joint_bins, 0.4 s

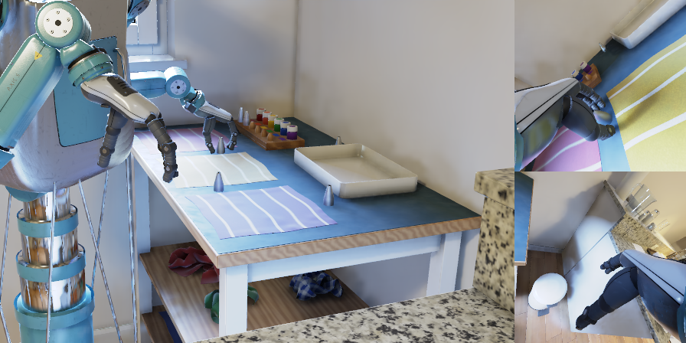R joints 24 31 -8 142 28 -114 31, 401 -250 215, 0 0 -100, 100 0 0, 96, tips 15 -12 123, 21 106 124, 4 106 125. L joints -39 -2 50 128 21 -52 16, 156 525 18, 6 8 -100, -62 -78 -10, 40, tips 15 -19 124, 22 -74 126, 5 -75 126. Torso joints 336. Base. Camera 928 -1029 508, -37 88 -31, 92 40 2

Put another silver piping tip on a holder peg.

128 128 128 128 128 128 128 255 128 128 128 128 128 128 128 128 128 128 128 128 128 128 128 128 65 128 122 128 127 135 127 128 135 127 128 128 128 128
